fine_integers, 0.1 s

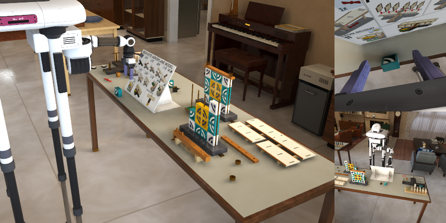R 654 379 135, -5 0 -100, -1 -100 0, 81. Base. Camera -180 -1591 883, 45 79 -43, 87 -49 2
65430,37904,13476,31389,-155,-814,8128,0,0,0

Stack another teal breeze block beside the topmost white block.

64555,39534,11675,31461,928,-969,8128,2,2,0
